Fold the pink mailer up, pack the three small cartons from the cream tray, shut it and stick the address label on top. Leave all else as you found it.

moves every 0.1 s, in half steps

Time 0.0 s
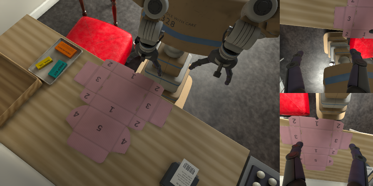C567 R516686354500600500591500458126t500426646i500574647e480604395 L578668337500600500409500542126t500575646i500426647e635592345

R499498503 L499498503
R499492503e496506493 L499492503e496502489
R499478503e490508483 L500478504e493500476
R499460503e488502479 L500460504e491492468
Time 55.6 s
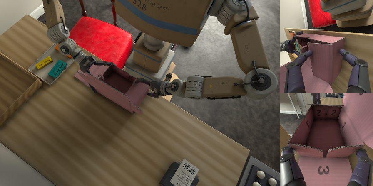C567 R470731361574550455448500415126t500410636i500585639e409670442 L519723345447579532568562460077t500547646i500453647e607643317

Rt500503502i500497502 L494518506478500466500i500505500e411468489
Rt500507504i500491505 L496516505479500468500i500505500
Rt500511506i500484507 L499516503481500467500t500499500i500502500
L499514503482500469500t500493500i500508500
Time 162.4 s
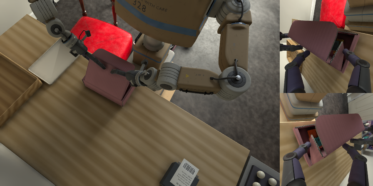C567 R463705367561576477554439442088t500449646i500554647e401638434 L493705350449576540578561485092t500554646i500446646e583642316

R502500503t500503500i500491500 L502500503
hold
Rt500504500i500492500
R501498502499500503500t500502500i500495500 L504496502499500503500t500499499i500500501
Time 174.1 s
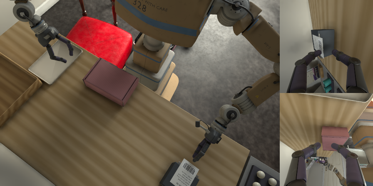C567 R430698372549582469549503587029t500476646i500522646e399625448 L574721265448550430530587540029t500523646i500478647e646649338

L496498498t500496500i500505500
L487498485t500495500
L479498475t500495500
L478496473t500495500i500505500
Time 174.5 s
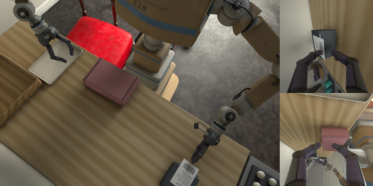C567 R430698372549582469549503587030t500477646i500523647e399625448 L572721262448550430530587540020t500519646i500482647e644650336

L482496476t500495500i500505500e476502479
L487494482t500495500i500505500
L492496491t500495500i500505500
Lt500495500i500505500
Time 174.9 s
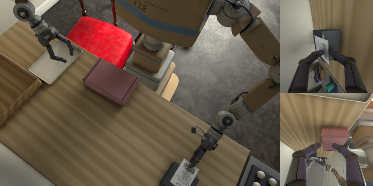C567 R430698372549582469549503587030t500477646i500523647e399625448 L569721258448550430530587540009t500513646i500487647e641650333

Lt500495500i500505500
Lt500495500i500505500
Lt500495500i500505500
Lt500497499i500505498
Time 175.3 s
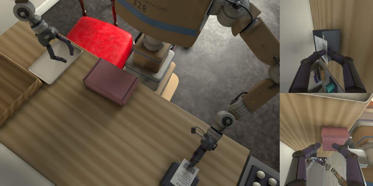C567 R430698372549582469549503587030t500477646i500523647e399625448 L569721258448550430530587540000t500508646i500491647e641650333

Lt500487493i500520489
Lt500478486i500533477
Lt500474483i500538472
Lt500476484i500537473
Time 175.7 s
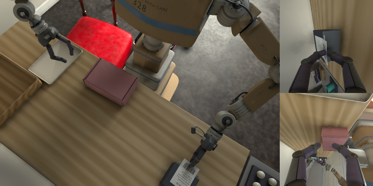C567 R430698372549582469549503587030t500477646i500523647e399625448 L568721258448549430530587539000t500505645i500493646e640650333

L502500503502500499500t500476485i500537474
hold
L503502505
hold
hold
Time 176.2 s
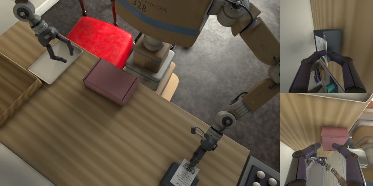C567 R430698372549582469549503587030t500477646i500523647e399625448 L568721258448549430529587540000t500505644i500493645e640650333

L503498505
L503496505
L503490505
L503480505
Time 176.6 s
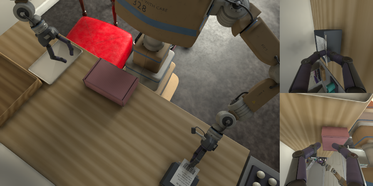C567 R430698371549582469549503587030t500477646i500523647e399625448 L568719257448550430530587540000t500504644i500494645e641649333

L504468507
L504452507
L502426508
L502404515
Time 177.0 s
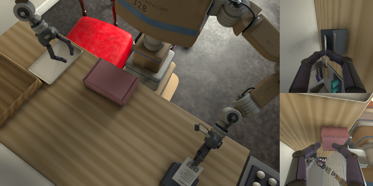C567 R430698372549582469549503587030t500477646i500523647e399625448 L569708259449550430530587540000t500504644i500494646e645645336

L492410530500508500500
L474428547500518500500
L451456563501526497500
L434480574501532497500
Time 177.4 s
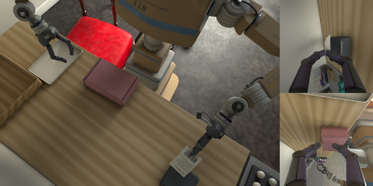C567 R430698372549582469549503587030t500477646i500523647e399625448 L562696269441551437536586536000t500504644i500494646e650640340

L427494578501536497500
L425498579501538497500
L423496576501538497500
L420496573501538497500e468500468
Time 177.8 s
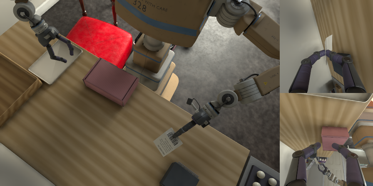C567 R430698372549582469549503587030t500477646i500523647e399625448 L548696283429552453545585527000t500504644i500494646e648641338

L419496567502538499500e463498463
L416494566501538497500e453496458
L420496569501538497500t500479487e452502460
L420496573501538497500e448504461
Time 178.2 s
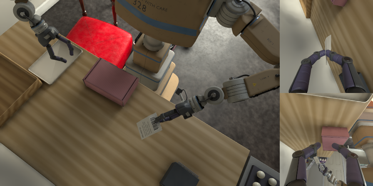C567 R429698372549582469549503587030t500477646i500523647e399625448 L529696299419554476552584513000t500504644i500494646e639640330

L422496574501536497500e443504461
L423496579501534497500e436500460
L428496580501534497500
L434494582501532497500
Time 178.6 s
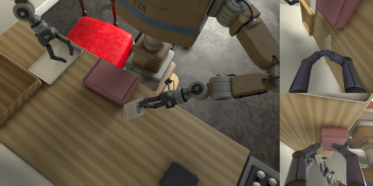C567 R429698372549582469549503587030t500477646i500523647e399625448 L513695316417556496556583500000t500504644i500494646e628641323

L435494588501534497500
L439496587502532499500
L439496590502534499500
L439496590501534497500e418492478
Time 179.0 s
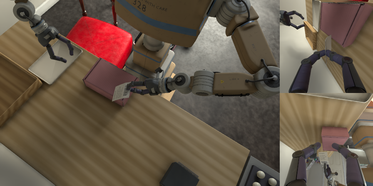C567 R429698372549582469549503587030t500477646i500523647e399625448 L500695334419557516555582487000t500504644i500494646e614642318

L435496588501534497500i500537473
L431496581501534497500
L430494579501534497500
L433494573501532497500
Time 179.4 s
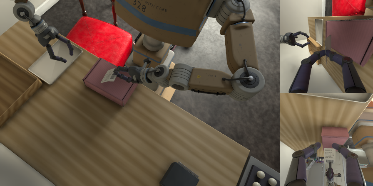C567 R429698372549582469549503587030t500477646i500523647e399625448 L486695351427559535553581475000t500504644i500494645e594641315

L457496550500522500500
L486496520
hold
L506496499500500500500
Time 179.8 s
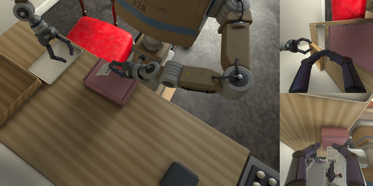C567 R429698372549582469549503587030t500477646i500523647e399625448 L482694356429558540551581471000t500504644i500494645e585641316

hold
hold
hold
L503498501
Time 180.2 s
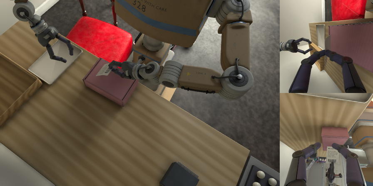C567 R429698372549582469549503587030t500477646i500523647e399625448 L482694356429559540551581471000t500504644i500494645e585640316

R522502499
R554512494
R578518492 L503506501
R589520491e503506468 L503522501
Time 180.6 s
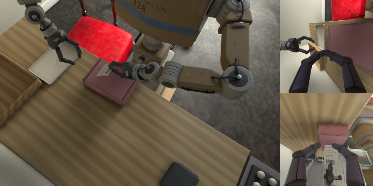C567 R440701370549582469549503587030t500477646i500523647e399627446 L482696355429559540551581471000t500504644i500494645e585641316

R589520491 L503536501
R588522489 L503544501
R583522487500498500500 L510542497e499522503
R578522483 L520538491
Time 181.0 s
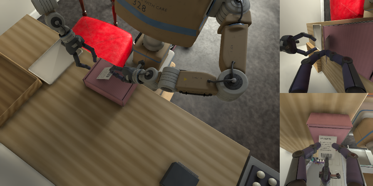C567 R457706368549582470548503587030t500477646i500523647e401628438 L483705355430559540551581471000t500504644i500494645e585646316

R576522475 L525536488
R571522471 L525536488
R566522467 L521536493
R560522468 L515534494498500497500
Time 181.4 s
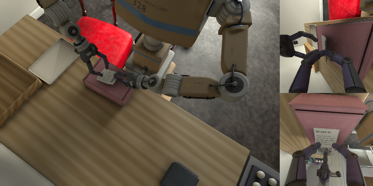C567 R471712361549582470548503588030t500477646i500523647e405632425 L487713353430559540551581471000t500504644i500494645e588650317

R552528475e528518445 L511530496
R535536485 L506526499500500500500
R518534495 L504518502
R506524499 L501508502501498502500
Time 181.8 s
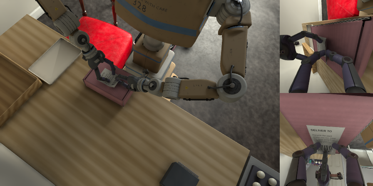C567 R478719358549582470548503588030t500477646i500523647e409636416 L488718352430559540552581471000t500504644i500494645e589653317

R501514502
R499512503
R499512503
hold
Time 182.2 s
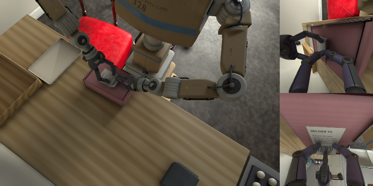C567 R477719358549581469548504587030t500477646i500524646e409638416 L488718352429559539552581472000t500504644i500494645e589654318

hold
Rt500499501
Ri500499501
Rt500498501 L503496498
L502496496
Ri500498501
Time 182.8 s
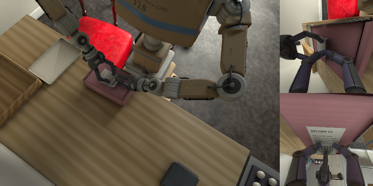C567 R477719358550581469548504587030t500477646i500524646e409638416 L488718352429559539552581472000t500504644i500494646e589654317

Lt500479488i500538472
Rt500498501
hold
L502494499499500498500t500488494i500523487
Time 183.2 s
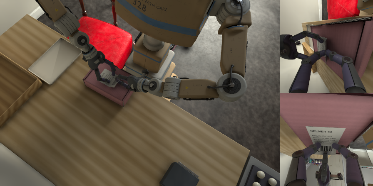C567 R477719358550581469548504587030t500477646i500523646e409638416 L488718352430559539552581472000t500504644i500494646e589654317

R500514504 L502492499496500493500t500499499i500502499
L500488500493500488500t500502500i500498500
R500516504 L500488500488500484500t500503500i500496500
L498488501488500479500t500509500i500490500
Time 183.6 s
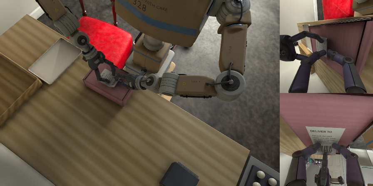C567 R477719358550581469548504587030t500476646i500523646e409638416 L488717352435567536559574467001t500509645i500492646e585650317

L498490501488500479500t500517500i500485501
L498490501487500477500t500518500
L501490502487500477500t500515499e447454507
L503490501487500477500t500509499e446452510
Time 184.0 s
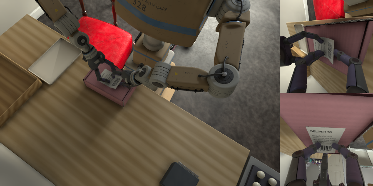C567 R478719357550581469548504587029t500476646i500522646e409638416 L486716352446579530569562462032t500527646i500478647e576642318

Ri500500501 L503492501487500477500
L506494499488500479500t500503500
L508496498489500481500t500501500
L511496496492500486500t500500501
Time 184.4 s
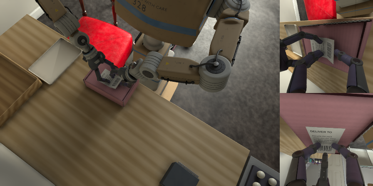C567 R478719357550581469548504587029t500476646i500522646e409638416 L486715353457587524576549457034t500528646i500478647e567635320

Ri500501501 L513494495t500499500
L515494494t500498500
L512496498t500496500
Ri500502502 L511494496502500503500t500496500
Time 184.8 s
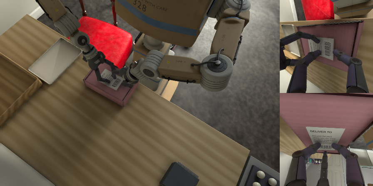C567 R478719357550581469548504587029t500476646i500522646e409638416 L489715351458588523577548457031t500526646i500477647e567633320

L515492494505500509500
L517492493506500510500
Ri500503502
hold
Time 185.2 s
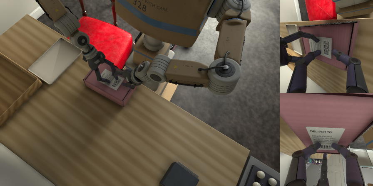C567 R478719357550581469548504587029t500476646i500522646e409638416 L491714350454585526574553458030t500524646i500477647e573635318

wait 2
Ri500504502
hold
L501500502
hold
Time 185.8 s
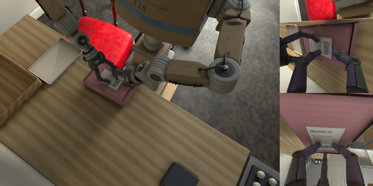C567 R478719357550581469548504588029t500476646i500522646e409638416 L491714350454585526574553458030t500524646i500477647e573635318

hold
Ri500505502
hold
R499514505t500498502 L503496501501500502500
R500512504 L503486501506500510500
R502506503i500505502 L501476502510500517500
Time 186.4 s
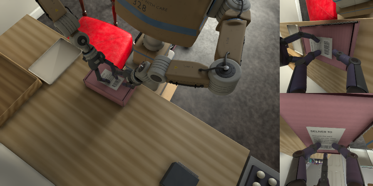C567 R478719357550581469548504587029t500477646i500523647e409638416 L491713350452583527573555459030t500524646i500477647e575636318

R502500503 L484476509509500516500
R499494505 L464486523
R488492511t500497500 L452502529
R478490517i500502500 L454518528
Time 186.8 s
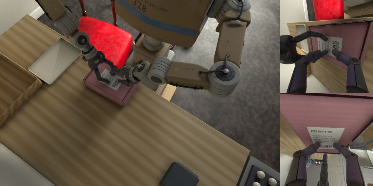C567 R477719358549582470548503587035t500475648i500526648e409637417 L485711353447579530569561461030t500524646i500477647e573638318

R478494515t500501499i500498499 L470524520
R485500511t500502499i500497498 L488524511e482516508
R494508506i500497499 L499520503e493512504
R501512502i500498499 L503516501e497508502
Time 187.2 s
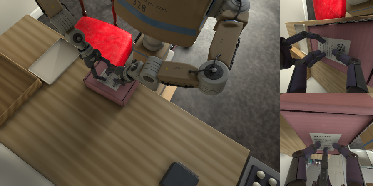C567 R473719360549582470548503587032t500476646i500524647e407637420 L480716356447579530569561461030t500524646i500477647e568641320

R503510501 L503510501
Ri500499500
R498500504 L506494499
R491494508i500498500 L511488496t500504502
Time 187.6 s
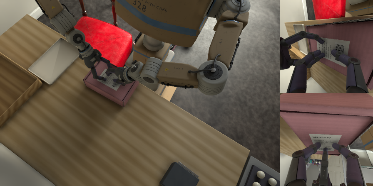C567 R473719360549582469548504587031t500477646i500524646e407637420 L480717356446579530569561461027t500521645i500477647e568641320

R480492514 L522488490
R476494518i500499500 L530492488t500501501
R481502515 L526502490t500499500
R492510507 L513510495
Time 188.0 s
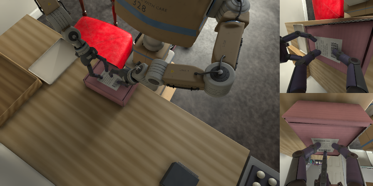C567 R468719363549582470548503587029t500477646i500522646e405637425 L485716353446579530569562462030t500524647i500477647e573641318

R498508501 L504510500
R501508502 Lt500501500
Ri500501500 Lt500503501
Rt500499500 Lt500504501
Lt500505501
Rt500498501i500500501 Lt500506501
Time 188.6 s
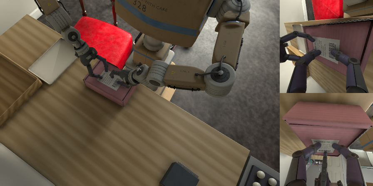C567 R468719363549581469548504588029t500477645i500523646e405637425 L485717353446579530569561461026t500520645i500477647e573641318

R499504503t500492501i500506501 L501498502t500510501i500496500
R492482507t500486501i500512501 L508478498t500519501i500489500
R484456512t500484501i500514501e492468518 L518452492t500520501i500490500
R468432521t500491500i500509500e486456540 L537432481t500515501
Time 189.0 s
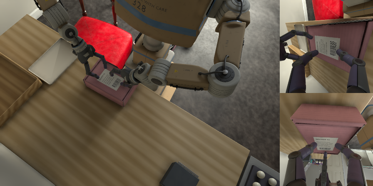C567 R465714364549582470548503587053t500464646i500534647e404635427 L487711352446579530569561461053t500538646i500469647e575639318

R452428532t500499500i500502500e481454559 L556426473t500501500
R438428540t500503500 L570428465t500494500
R433430540i500498500 L571430462
R453452527t500502500 L550452474
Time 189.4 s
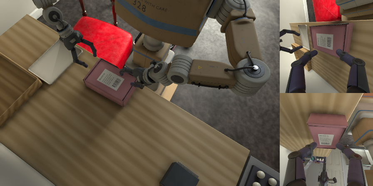C567 R453700372549582469549504587052t500465646i500534647e400626442 L500697345446579530569562462051t500535646i500467647e590629315

R481478511 L522478490
hold
hold
hold
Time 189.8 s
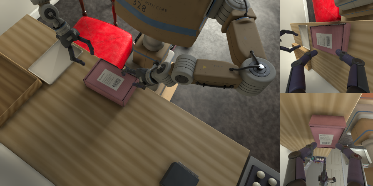C567 R451699372549582470548503587051t500466646i500534647e400626444 L501696344446579530569561462050t500534646i500467647e593628315

L504498502
L505498504
R504498500 L505498501
hold
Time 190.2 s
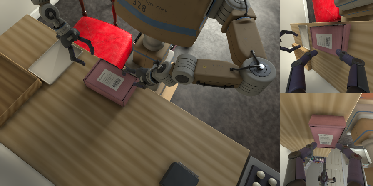C567 R452699372549582470548503587051t500466646i500534647e400625444 L502696344446579530569561461050t500534646i500467647e593628315

hold
hold
hold
hold
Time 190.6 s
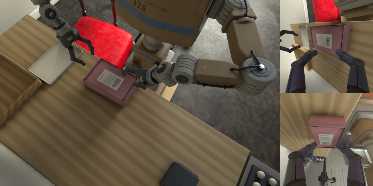C567 R452699372549582470548503587051t500466646i500534647e400625444 L502696344446579530569561462050t500534646i500467647e593628315

hold
hold
hold
hold
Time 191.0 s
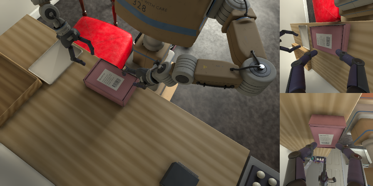C567 R452699372549582470548503587051t500466646i500534647e400625444 L502696344446579530569561462050t500534646i500467647e593628315

done
